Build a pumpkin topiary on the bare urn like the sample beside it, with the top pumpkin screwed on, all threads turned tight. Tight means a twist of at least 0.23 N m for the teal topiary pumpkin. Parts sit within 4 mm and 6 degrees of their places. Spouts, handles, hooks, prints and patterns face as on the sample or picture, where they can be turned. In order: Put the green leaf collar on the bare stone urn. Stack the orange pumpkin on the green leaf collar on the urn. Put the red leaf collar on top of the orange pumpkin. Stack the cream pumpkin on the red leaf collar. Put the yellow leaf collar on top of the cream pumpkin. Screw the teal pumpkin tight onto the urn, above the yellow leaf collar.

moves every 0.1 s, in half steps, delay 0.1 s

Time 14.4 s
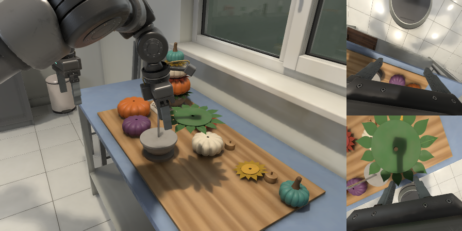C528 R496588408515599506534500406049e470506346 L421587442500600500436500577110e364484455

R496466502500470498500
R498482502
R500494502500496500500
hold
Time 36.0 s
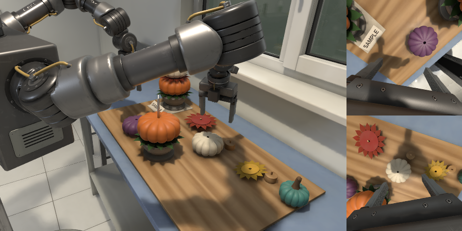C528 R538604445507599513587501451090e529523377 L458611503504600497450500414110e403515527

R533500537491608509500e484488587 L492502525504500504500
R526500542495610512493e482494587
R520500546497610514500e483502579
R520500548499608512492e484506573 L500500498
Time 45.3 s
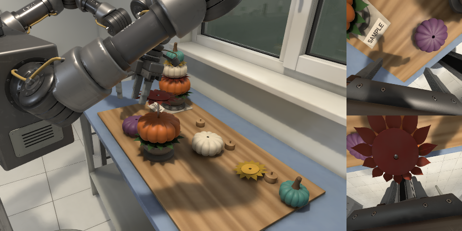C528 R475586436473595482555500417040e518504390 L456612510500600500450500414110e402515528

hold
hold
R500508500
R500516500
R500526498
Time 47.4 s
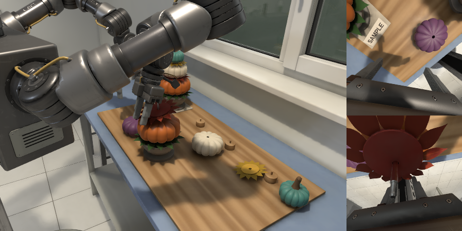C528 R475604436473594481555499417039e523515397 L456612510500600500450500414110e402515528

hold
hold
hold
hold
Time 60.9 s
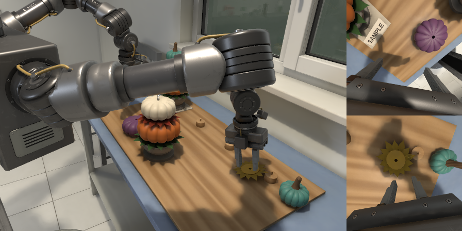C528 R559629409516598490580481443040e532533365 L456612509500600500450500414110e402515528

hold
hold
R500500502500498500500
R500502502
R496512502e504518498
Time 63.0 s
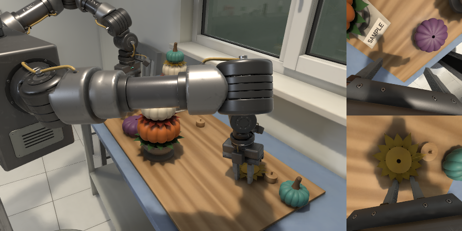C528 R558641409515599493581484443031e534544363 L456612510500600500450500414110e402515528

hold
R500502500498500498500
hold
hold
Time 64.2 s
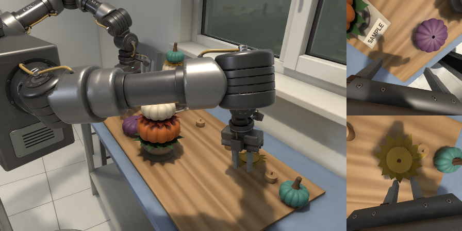C528 R555627410515599493580484442030e532539361 L456612510500600500450500414110e402515528

R412420524503514506500e481424510
R405424526503514506500e479426510
R404424524503514508500e477430512
R404424522503516508500e473428514
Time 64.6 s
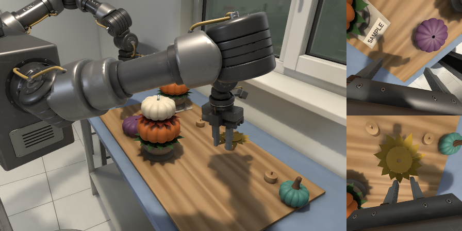C528 R537611415511599494575488435030e529526361 L456612510500600500450500414110e402515528

R404424524503516508500e473432514
R403424526503514508500e473440514
R403422526503514508500e473444510
R404424524503514508500e469444511
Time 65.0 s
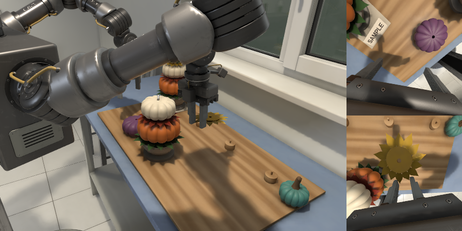C528 R518595420505600496568494427030e524512363 L456612510500600500450500414110e402515528

R410430522503514506500e469448511
R420436521503514506500e471454509
R438450519503510506500e477464506
R457466512502506504500
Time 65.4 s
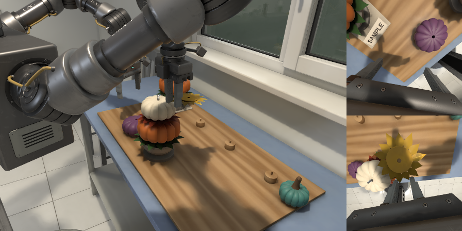C528 R500581424502600499561498420030e517501365 L456612510500600500450500414110e402515528

R477484506
hold
R498500502
R500500500502500502500
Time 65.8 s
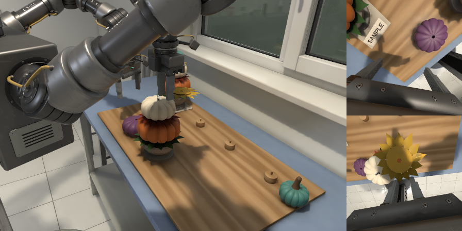C528 R496578425501600499559499419030e515498366 L456612510500600500450500414110e402515528

hold
hold
R485500509500500500496
R470502519500498500509
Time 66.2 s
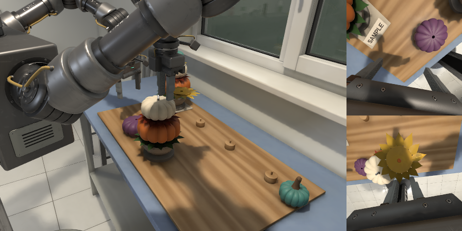C528 R496578425500600500559500419030e515498366 L456612509500600500450500414110e402515528

R451504532502494500500
R436506543504492502500
R432506544504492502500e483480555
R438508539504494502500e483482551
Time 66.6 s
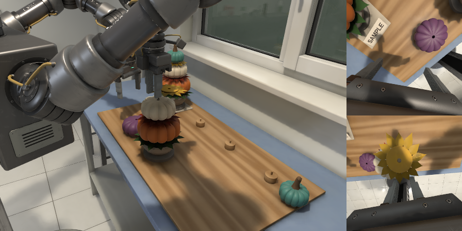C528 R486579432499600501562501422030e514496374 L456612510500600500450500414110e402515528

R460514525504496502500
R483522511
R496526502
R502524500
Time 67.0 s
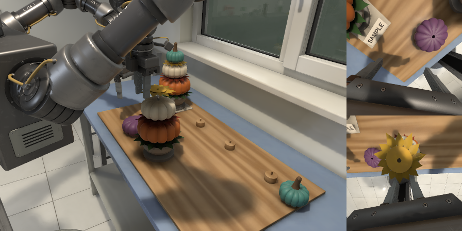C528 R478582437498600503564503423030e512494382 L456612510500600500450500414110e402515528

R500520500
R500518500
R498518500
R500518500
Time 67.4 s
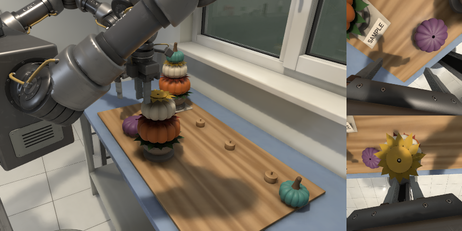C528 R479587437498600503564504423030e514496385 L456612510500600500450500414110e402515528

R500512500
hold
hold
hold
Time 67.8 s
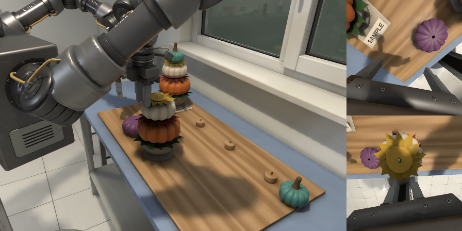C528 R479589437498600503564504423030e515498386 L456612510500600500450500414110e402515528

R500498500500500500510
R500500500500500500509
R500500500
hold
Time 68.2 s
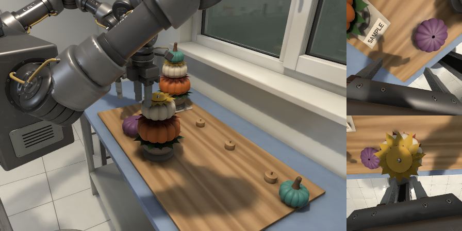C528 R479589437498600503564504423039e515498386 L456612510500600500450500414110e402515528

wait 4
R496482496
R493464491
R499442484500496500500e480470456
R518434478500492500500e481476440
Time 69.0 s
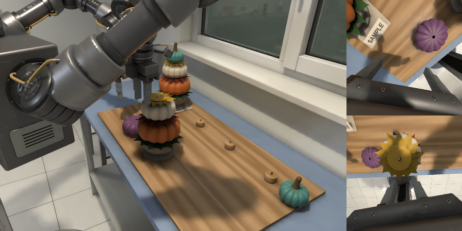C528 R478585436498600503564504423039e513496384 L456612510500600500450500414110e402515528

R563452467500482500500e503502424
R604482457498472500510e523532420
R627500451498466500500e527542424
R633504450498464498522e512530429
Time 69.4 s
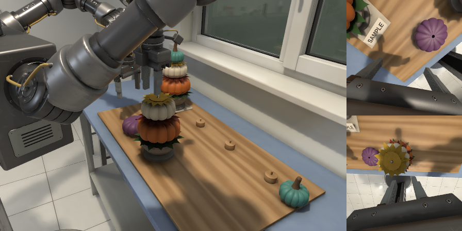C528 R489575430498600503573504432039e514496369 L456612510500600500450500414110e402515528

R631504449498466498500e505522440
R627506449498466496512e506526454
R629516451498466496500e513532465
R631526451498466496512e516532477
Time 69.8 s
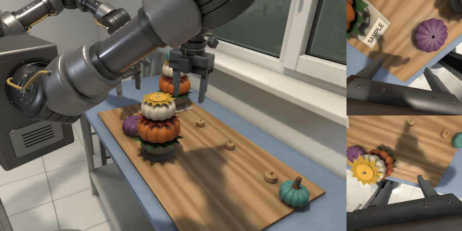C528 R516576420497600502587503451073e516502356 L456612510500600500450500414110e402515528

R629538451498466498500e517532485
R623548451498466496511
R619558454498468496500
R614566456498470496506
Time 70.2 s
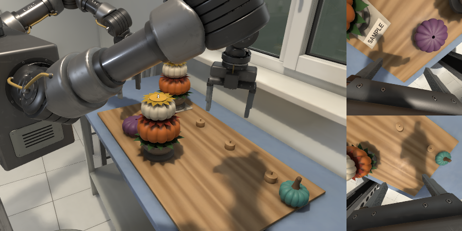C528 R541583410497600501596503474096e520510352 L456612509500600500450500414110e402515528

R610576458498472496500
R608584459498472496500
R606588461498472496500
R604586461498472496500
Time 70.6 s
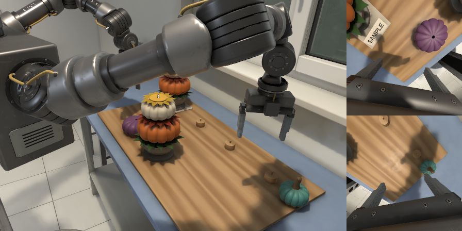C528 R564598401498600501600502494102e525518355 L456612509500600500450500414110e402515528

R593578466500476496500e531564539
R583570469500478496500e529568541
R562554475498484496500e521558534
R544536484498488498500
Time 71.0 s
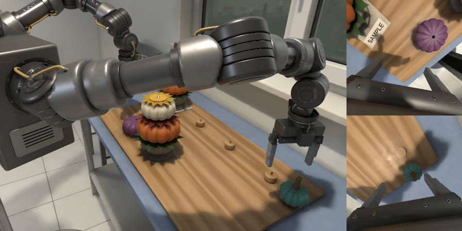C528 R583614394499600501599501512102e531530363 L456612510500600500450500414110e402515528

R521518494
R508506499500498498500
hold
R500498500
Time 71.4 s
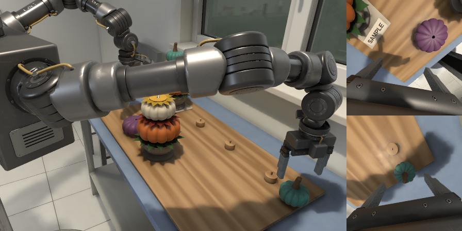C528 R589619391500600500599500517102e533535368 L456612510500600500450500414110e402515528

hold
R500508502
R500522500e504520498
R500540498e506532497
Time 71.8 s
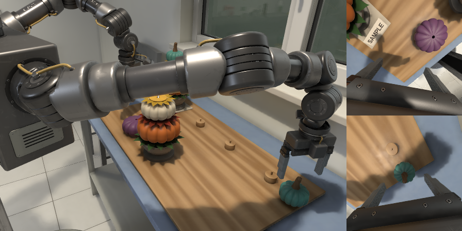C528 R589619391500600500599500517102e533535368 L456612509500600500450500414110e402515528

R500556496
R500562498
R500556500
R500546500e504534502
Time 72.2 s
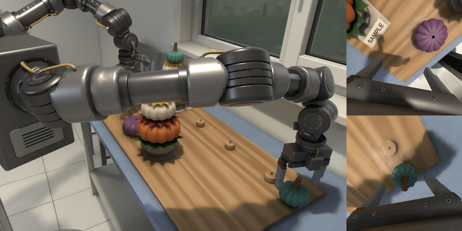C528 R589630391500600500599500517102e534542367 L456612509500600500450500414110e402515528

R500538500e504532500
R500528498
R500512500
hold
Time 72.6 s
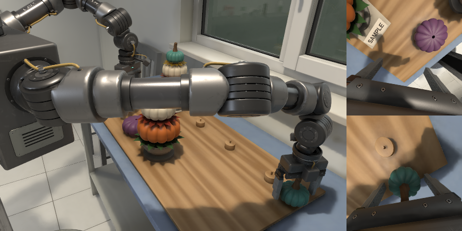C528 R589638391500600500599500517102e535548368 L456612510500600500450500414110e402515528

hold
R500498500500500500469
R500500500
hold
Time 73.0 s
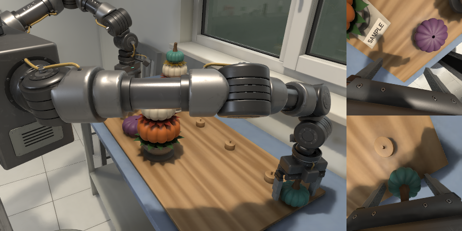C528 R589638391500600500599500517102e535549368 L456612510500600500450500414110e402515528

hold
hold
hold
hold
hold
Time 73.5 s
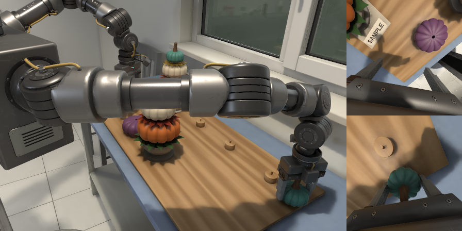C528 R589638391500600500599500517078e535549368 L456612510500600500450500414110e402515528

R498480500500500500490
R492460503500496500500
R473442514500484500500
R450432526500472500500
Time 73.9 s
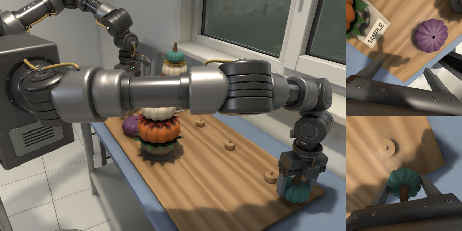C528 R588633391500600500598500519078e534546367 L456612510500600500450500414110e402515528

R426430538500458500500
R412434546500450502500
R403436552500444502500
R403438552500444502500e485458483
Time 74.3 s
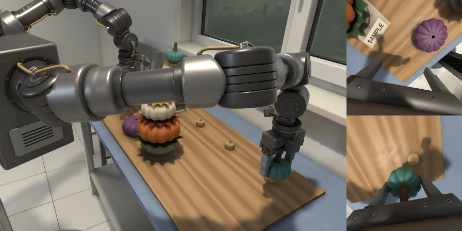C528 R573620400501600500588499548078e532537358 L456612509500600500450500414110e402515528

R401436551500444502500e483446492
R401436549500444502500e484444505
R401436551500444502500e483440515
R401438551498444502500e482438521
